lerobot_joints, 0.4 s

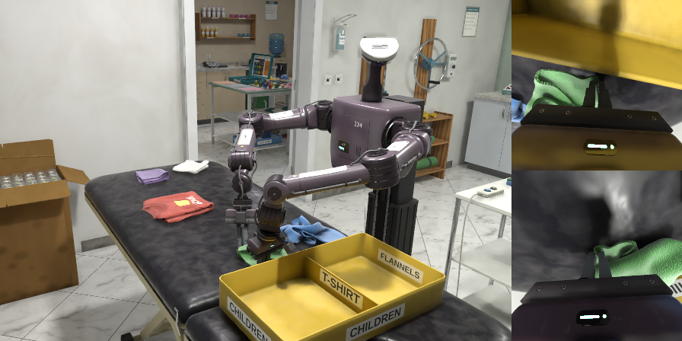R joints 83 28 -98 84 -57 -3 93, 556 -33 854, 16 31 -94, -79 61 7, 7. L joints 86 28 -102 68 -67 14 50, 577 127 855, -3 -26 -97, 99 13 -6, 5. Torso joints 721. Base. Camera 1244 1192 1576, -49 -82 -31, -86 51 2
{"right_j1.pos": 82.8, "right_j2.pos": 27.7, "right_j3.pos": -98.5, "right_j4.pos": 84.0, "right_j5.pos": -57.0, "right_j6.pos": -2.7, "right_j7.pos": 92.9, "right_grip.pos": 6, "left_j1.pos": 86.4, "left_j2.pos": 28.0, "left_j3.pos": -102.1, "left_j4.pos": 68.1, "left_j5.pos": -67.2, "left_j6.pos": 14.2, "left_j7.pos": 50.1, "left_grip.pos": 4, "t1.pos": 721.5, "forward.pos": 0.0, "left.pos": 0.0, "turn_left.pos": 0.0}

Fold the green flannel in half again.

{"right_j1.pos": 82.5, "right_j2.pos": 27.4, "right_j3.pos": -98.6, "right_j4.pos": 84.1, "right_j5.pos": -57.1, "right_j6.pos": -3.0, "right_j7.pos": 93.2, "right_grip.pos": 6, "left_j1.pos": 86.1, "left_j2.pos": 28.2, "left_j3.pos": -102.1, "left_j4.pos": 68.7, "left_j5.pos": -67.2, "left_j6.pos": 13.9, "left_j7.pos": 50.4, "left_grip.pos": 0, "t1.pos": 720.8, "forward.pos": -0.1, "left.pos": 0.0, "turn_left.pos": 0.0}
